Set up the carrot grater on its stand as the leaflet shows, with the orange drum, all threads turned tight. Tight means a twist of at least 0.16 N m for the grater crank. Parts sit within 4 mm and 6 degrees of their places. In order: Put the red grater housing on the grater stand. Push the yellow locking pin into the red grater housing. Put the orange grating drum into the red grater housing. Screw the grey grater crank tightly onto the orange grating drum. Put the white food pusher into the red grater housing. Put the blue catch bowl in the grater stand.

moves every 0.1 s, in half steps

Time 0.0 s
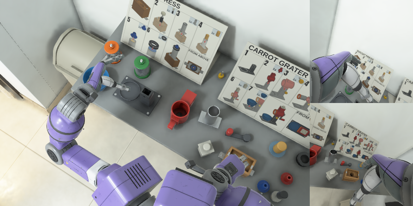C570 R553772294500600500579500561096t515488623i521606624m504606625r487607622e589729228 L472760374582552525523511403096t515512623i521394624m504394625r487393622e413806319

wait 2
Li501500500r500511501
Li502500500m501500500r500542494
Li502500500m502500500r502563467
Lr503549448
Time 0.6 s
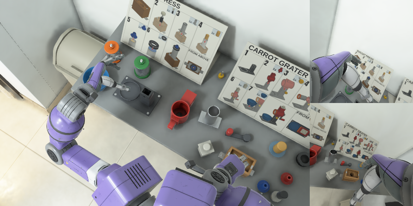C570 R553772294500600500579500561096t515488623i521606624m504606625r487607622e589729228 L472760374582552525523511403096t515512623i523395624m505394625r487425619e413806319

Lr502522457
Lr501503478
Lr500500492
Lr500499496
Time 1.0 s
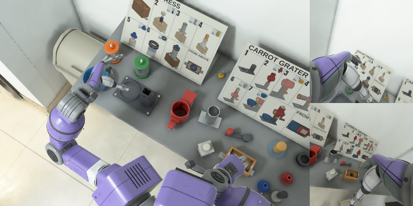C570 R553772294500600500579500561096t515488623i521606624m504606625r487607622e589729228 L472760374582552525523511403096t515512623i523394624m506394625r490460568e413806319

hold
Ri501500500r500489501
Ri502500500m501500500r500458494
Ri502500500m502500500r502437467
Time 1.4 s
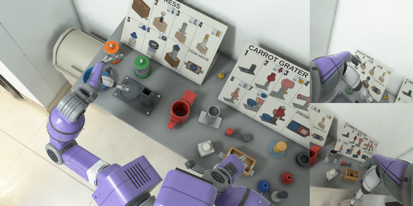C570 R553772294500600500579500561096t515488623i523605624m505606625r487575620e589729228 L472760374582552525523511403096t515512623i523394624m506394625r490460566e413806319

Rm502500500r503451448
Rr502480458
Rr501497480
Rr500499493
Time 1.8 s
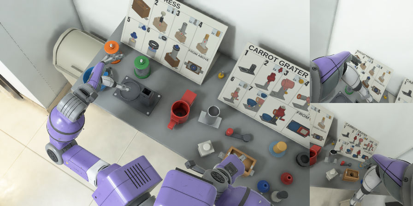C570 R553772294500600500579500561096t515488623i523606624m506606625r490540570e589729228 L472760374582552525523511403096t515512623i523394624m506394625r490460566e413806319

Rr500500495
R500492500e503504508 L498494499
R498476499501500498500e509504516 L498478499501500498500e517490517
R496460499e508494518 L499460497e525480529
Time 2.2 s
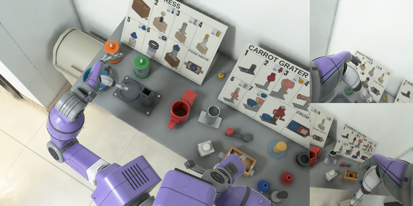C570 R553768293501600501579499561096t515488623i523606624m506606625r490540566e590729229 L472756373582551525523511403096t515512623i523394624m506394625r490460566e414805321

R498452499e503484514 L498452499e524466528
R500452500500500500500e501480509 L498450499e520462525
R502462501e500480504 L500460500e521468519
R502482501499500502500e503492503 L504482501499500502500e521484512
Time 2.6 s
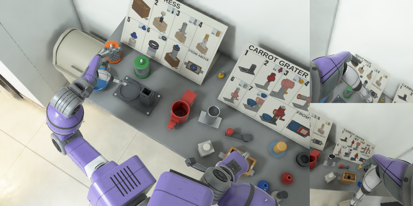C570 R553758293501600501579499561096t515488623i523606624m506606625r490540566e590725231 L472746373582551525523511403096t515512623i523394624m506394625r490460566e419798326

R503500503e504506506 L505498504499500502500e518498509
Re504510506 Le510502508
hold
hold
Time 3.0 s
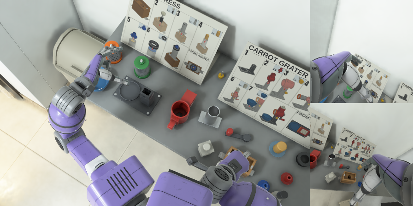C570 R553759294500600500579500561096t515488623i523606624m506606625r490540566e591726232 L472747374582552525523511403096t515512623i523394624m506394625r490460566e422798328

hold
L505516498502504501500t500496501i500506501m500504500
L511536498504510501500t500495501m500505500
L520560499506518502500t500496501m500505500
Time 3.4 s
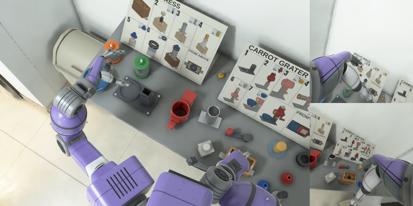C570 R553759294500600501579500561096t515488623i523606624m506606625r490540566e591726232 L474752373583552522517513402094t515508624i523400625m506398625r490460566e422802326

L526582499507524503500t500495501i500502500m500501500
L529594496509526504500t500489502i500505501m500504500r500500498
L533600498509528504500t500499500i501500500m500502500r500500501
L534596496509530504500r500500501
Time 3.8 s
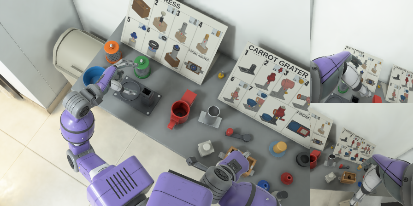C570 R553759294500600501579500561096t515488623i523606624m506606625r490540566e591726232 L481773372584553508497520402085t515502625i524403626m506401625r490460566e429818314

L536594496511532504500
L537588497511534504500i500499500
L537578497511534504500
L542570497512534502500
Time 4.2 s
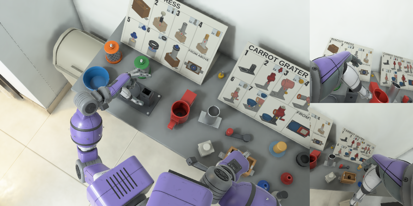C570 R553759294500600501579500561096t515488623i523606624m506606625r490540566e591726232 L490792371583556491471528408089t515505624i524401626m506401625r490460566e435827304

L545558494512534502500
L549544489511534500500
L550528487510534495500
L553516486509534493500e528502521
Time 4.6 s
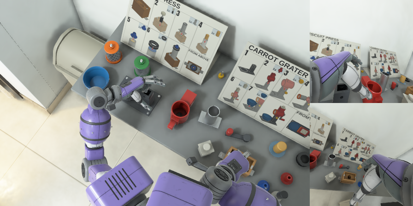C570 R553759294500600501579499561096t515488623i523606624m506606625r490540566e591726232 L500800367579555474449536422089t515505624i524401626m506401625r490460566e440830304

L551508485510534495500e526498527
L544506487516530502500e517494528
L532506489520524510500
L526506488525520514500
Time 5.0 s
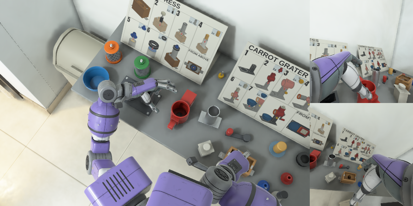C570 R553759294500600501579500561096t515488623i523606624m506606625r490540566e591726232 L509802364571562466433543439089t515505624i524401626m506401625r490460566e443828310

L524504488526518516500
L527504487528520517500
L528502487528520517500
L532502484526520516500
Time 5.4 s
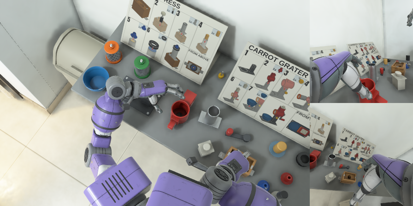C570 R553759294500600501579500561096t515488623i523606624m506606625r490540566e591726232 L514803361557577470420544460089t515505624i524401626m506401625r490460566e443825316

L533500481525522518500
L533498481525522518500
L533498481524522516500
L536498477524524516500
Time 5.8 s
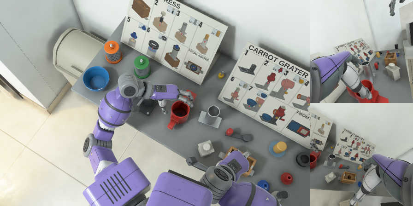C570 R553759294500600501579500561096t515488623i523606624m506606625r490540566e591726232 L521804357541588478409538483089t515505624i524401626m506401625r490460566e443820323

L536496477524524516500
L535494477522524515500
L532494478521526512500e520474538
L532494478523526513500e524474537
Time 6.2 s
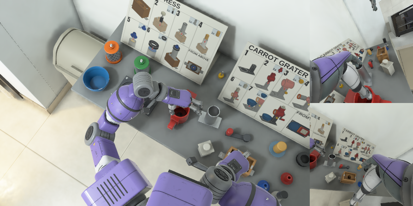C570 R553759294500600501579500561096t515488623i523606624m506606625r490540566e591726232 L528803352527595487404529507089t515505624i524401626m506401625r490460566e446813332

L533494476521526512500
L533494476521528512500
L530496477519528512500
L530494477520528510500
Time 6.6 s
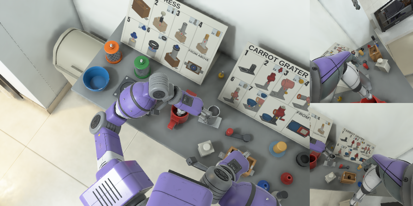C570 R553759294500600501579499561096t515488623i523606624m506606625r490540566e591726232 L535802348516599498406516531089t515505624i524401626m506401625r490460566e452806340

L531494475519530507500
L532496472519532505500
L536496469518532505500
L538498463518530505500
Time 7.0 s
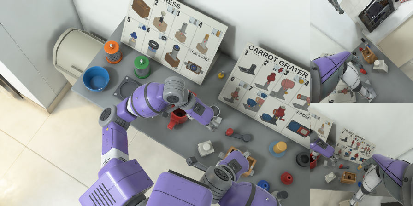C570 R553759294500600501579500561096t515488623i523606624m506606625r490540566e591726232 L541801342513599508414507551089t515505624i524401626m506401625r490460566e461802345

L539500459516528502500
L532500465511522500500
L522500476506516500500
L511500489504508500500
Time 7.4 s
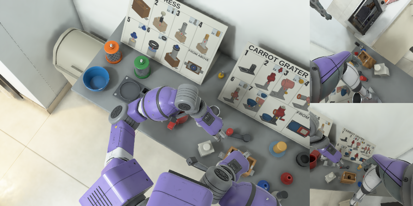C570 R553759294500600501579500561096t515488623i523606624m506606625r490540566e591726232 L548801335513598516425500566089t515505624i524401626m506401625r490460566e470801346

hold
hold
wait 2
B500502502
B501508509
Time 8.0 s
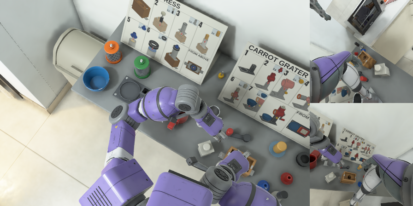C570 R553759294500600501579500561096t515488623i523606624m506606625r490540566e591726233 L548801335514598516425500566089t515505624i524401626m506401625r490460566e470801346

B503516518
B504523526
B504528531
B503530532
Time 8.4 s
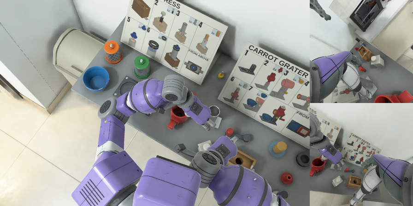C570 R544759307500600501575500567096t515488623i523606624m506606625r490540566e586726248 L536801348513598517420500561089t515505624i524401626m506401625r490460566e457801352

B503527529
B503521523
B502514516
B501505507
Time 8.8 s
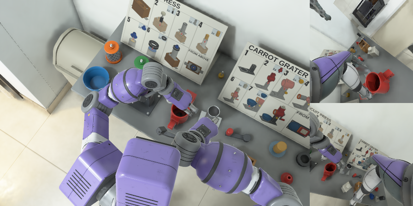C570 R532759319500600500570500572096t515488623i523606624m506606625r490540566e579726264 L522801359512598518416500555089t515505624i524401626m506401625r490460566e443801358

hold
hold
hold
hold
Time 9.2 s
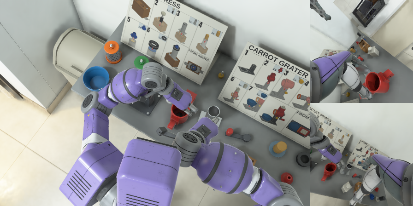C570 R533759319500600501569499572096t515488623i523606624m506606625r490540566e580726264 L522801359511598518416500554089t515505624i524401626m506401625r490460566e443801358

hold
hold
hold
R507500503500500506500t500505501i500494501m500495500 L500510500
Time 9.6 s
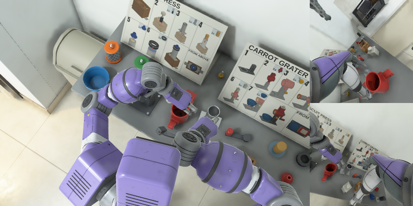C570 R533759319500600501569500572096t515488623i523606624m506606625r490540566e580726264 L522801359512598518416500554089t515505624i524401626m506401625r490460566e443801358

R514500509498498512500e513502482 L500520500
R527500514497498520500t500504501m500495500e523504468 L500534500
R533498519496498526500t500505501i500498500m500499500e529510462 L501542498
R539498521496496533500t500502500i501500500m500498500e531518463 L503538499
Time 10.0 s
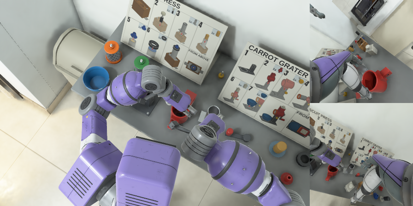C570 R537759322486599498568511573091t515494624i523599625m506601625r490540566e584727258 L522808359512598518416500554089t515505624i524401626m506401625r490460566e441804356

R540498524495494535500e529530475 L503524499
R540498524497494535500e530538477 L501512498
R541498522500496534500e526540482
R540496519502496533500e525544484 L500500500
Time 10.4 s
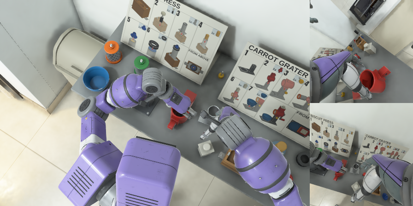C570 R545758327460592495559530575090t515495624i524600625m506600625r490540566e590735253 L522811359512598518416500554089t515505624i524401626m506401625r490460566e440806354

R538498519504496534500e521546489
R538496519506496534500
R538498519506496534500
R537500516509496533500e515552495
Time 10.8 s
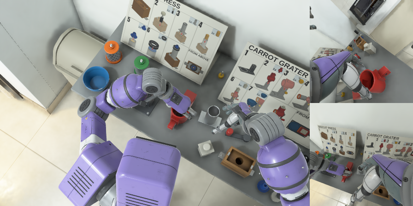C570 R553757331438579496547541578090t515495624i524600625m506600625r490540566e594744250 L522811359512598518416500554089t515505624i524401626m506401625r490460566e440806355

R537498514511496534500e514550492
R538500512511498532500
R537500510511498532500
R538502508513498533500
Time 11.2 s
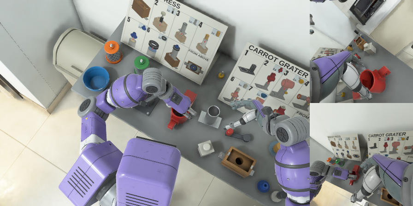C570 R560756334421561501535544583090t515495624i524600625m506600625r490540566e597755248 L522811359512598518416500554089t515505624i524401626m506401625r490460566e440806355

R536504505513498533500
R538506502513500533500
R537510499513500533500
R534512494511500532500
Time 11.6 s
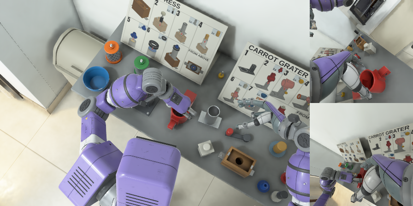C570 R568756334408539505523542588090t515495624i524600625m506600625r490540566e598765245 L522811359512598518416500554089t515505624i524401626m506401625r490460566e440806355

R532514489509500531500
R521518484506496530500
R509518482501490526500
R501516485497490518500
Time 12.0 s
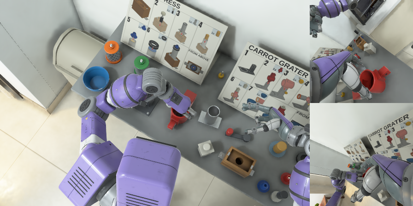C570 R573759331402517503511542590090t515495624i524600625m506600625r490540566e598774242 L522811359512598518416500554089t515505624i524401626m506401625r490460566e440806355

R495510492496492509500
R495504496497496503500
R499502497497498501500
R500500500
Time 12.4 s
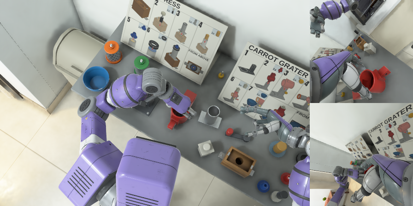C570 R572760330401513499505545589090t515495624i524600625m506600625r490540566e598775242 L522811359512598518416500554089t515505624i524401626m506401625r490460566e440806355

hold
hold
hold
L501512503
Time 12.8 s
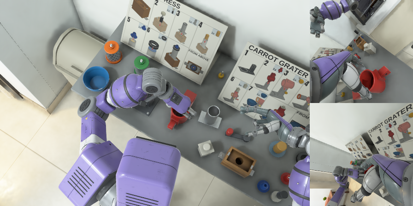C570 R572760330401513499505545589090t515495624i524600625m506600625r490540566e598775243 L522812359512598518416500554089t515505624i524401626m506401625r490460566e440806355

L502524505
L503538508497500501500
L505544508
L505544508
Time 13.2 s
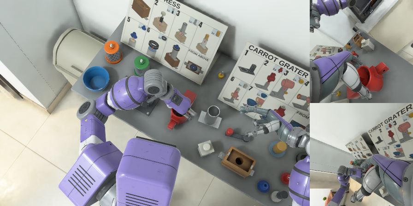C570 R572760330401513499505545589090t515495624i524600625m506600625r490540566e598775243 L523820360511598517416500554089t515505624i524401626m506401625r490460566e438809353

L504536506
L503522503
L501514503
hold
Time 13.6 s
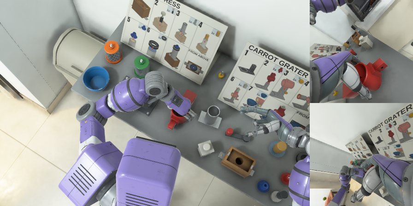C570 R572760330401513499505545589090t515495624i524600625m506600625r490540566e598775243 L524825361511598517416500554089t515505624i524401626m506401625r490460566e438810351

hold
hold
Lt500495500i500504500m500505500
hold
Lt500496500i500504500m500505500
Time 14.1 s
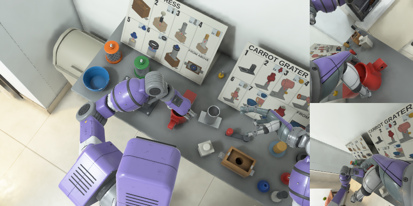C570 R572760330401513499505545589090t515495624i524600625m506600625r490540566e598775243 L524825361511598517416500554081t515501625i524405626m506405625r490460566e438810351

Lt500496500i500504500m500505500
Lt500496500i500504500m501505500
Lt500496500i500504500m501505500
Lt500496500i500504500m500505500
Lt500496500i500504500m499500500
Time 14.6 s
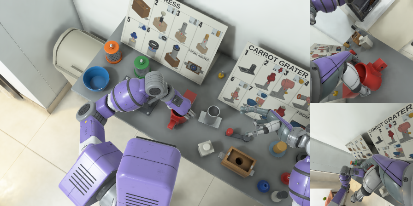C570 R572760330401513499505545589090t515495624i524600625m506600625r490540566e598775243 L524825361511598517416500554071t515497624i524411626m506411625r490460566e438810351

Lt500501500i500504500
Lt500494500i500502500m500503500
Lt501479499i499509500m500511499r500500497
Lt502465496i499515499m500517497
L500492500t502462494i498518499m500518496r500500497
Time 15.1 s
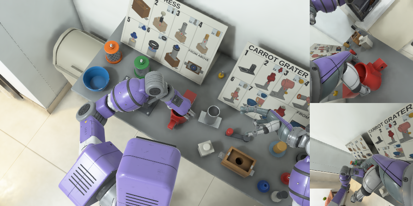C570 R572760330401513499505545589090t515495624i524600625m506600625r490540566e598775243 L524825361511598517416500554067t516494625i524412625m506412625r490460564e437810351

L500478500501500498500t502462493i498520498m500520496r500500497
L500462500502502494500
L499450497504506491500r500500497
L500450494505512482500r500499497
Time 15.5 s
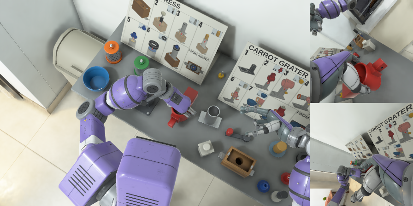C570 R572760330401513499505545589090t515495624i524600625m506600625r490540566e598775243 L524816361517597519418504557066t516494625i524413625m506412625r490459560e438808353

L500460494507518475500
L501470492509520471500r500499497
L504472491510520469500
L505470487510522469500
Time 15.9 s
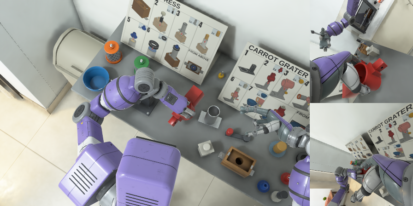C570 R572760330401513499505545589090t515495624i524600625m506600625r490540566e598775243 L525808359541589520430517570066t516494624i524413625m506413625r490458557e434810350

L506470485509522471500t501462493r500499499e498520482
L506468483510520469500
L510466480510520469500
L512464479510522469500
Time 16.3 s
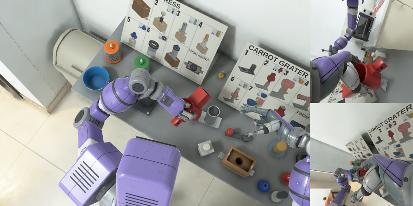C570 R572760330401513499505545589090t515495624i524600625m506600625r490540566e598775243 L528801355563575518447525581066t515494624i524413625m506412625r490457556e434814347

L512462479510520469500
L516460476508520469500
L516458474507520471500
L520456471510520469500
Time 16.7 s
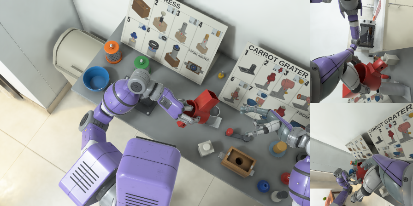C570 R572760330401513499505545589090t515495624i524600625m506600625r490540566e598775243 L532791349581557511467530590066t515494624i524413625m506412625r490457556e439817345

L522452470510520468500
L525448469508520469500
L526442465508520469500
L529442464508520469500
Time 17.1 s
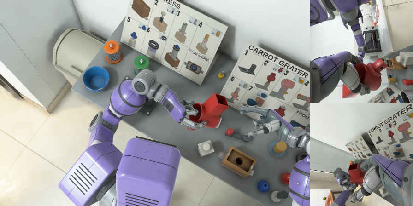C570 R572760330401513499505545589090t515495624i524600625m506600625r490540566e598775243 L538778341593536500488529595066t515494624i524413625m506412625r490457556e448820344

L531438463508520467500
L532436465506518466500
L532440467505516470500
L528450472506512474500
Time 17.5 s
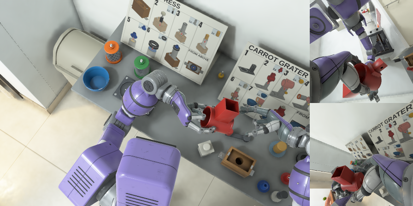C570 R572760330401513499505545589090t515495624i524600625m506600625r490540566e598775243 L545764333599513489508525597066t515494624i524413625m506412625r490457556e461819344

L520466482505508481500
L512482492502504488500
L503492497
hold
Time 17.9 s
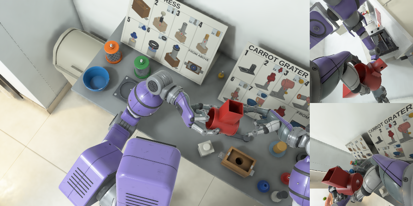C570 R572760330401513499505545589090t515495624i524600625m506600625r490540566e598775243 L547760331599506486512522597066t515494624i524413625m506412625r490457556e467819344

hold
L500500500
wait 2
R488502498
R475504499
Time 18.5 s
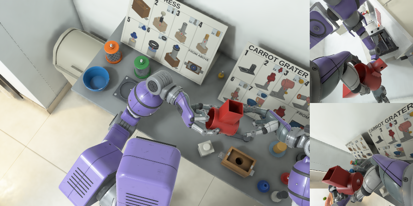C570 R570760330401513499505545589090t515495624i524600625m506600625r490540566e598775242 L547760331599506486512522597066t515494624i524413625m506412625r490457556e467819344

R462506498502502501500
R453510499
R454508497
R462506498
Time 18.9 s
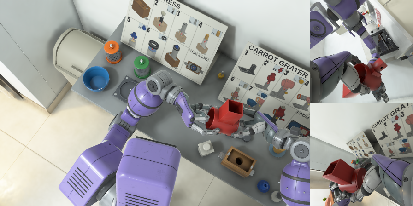C570 R561762329401513500506544590090t515495624i524600625m506600625r490540566e598778240 L547760331599506486512522597066t515494624i524413625m506412625r490457556e467819344

R477504500
R487502499
R494500500
hold
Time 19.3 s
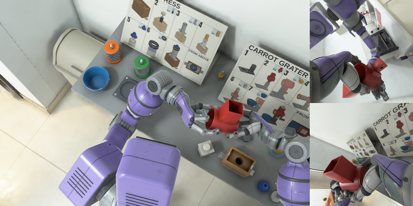C570 R558762329401513500506544590090t515495624i524600625m506600625r490540566e598779239 L547760331599506486512522597066t515494624i524413625m506412625r490457556e467819344

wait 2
Rt500506500i500495500m500495500
hold
Rt500506500i500495500m500495500
Rt500506500i500495500m500495500
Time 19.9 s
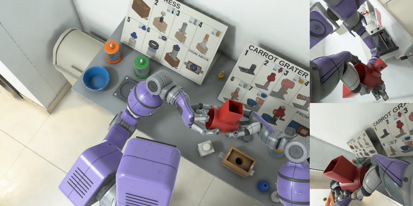C570 R558762329401513500506544590079t515501624i524594625m506595625r490540566e598779239 L547760331599506486512522597066t515494624i524413625m506412625r490457556e467819344

Rt500506500i500495500m500495500
Rt500506500i500495500m500495500
Rt500505500i499500500m500495500
Rt500506500i499497500m500497500
R500500500t501520499i499490500m500491499r500500498
Rt502533496i499482500m500485498r500500497
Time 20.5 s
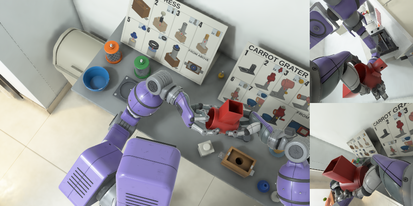C570 R558762329401513500506544590068t515507624i524590625m506589625r490540565e598779239 L547760331599506486512522597066t515494624i524413625m506412625r490457556e467819344

Rt502537493i499481499m500482497r500500497
Rt502538493i499479499m500481497r500500497
Rr500500497
Rr500500497
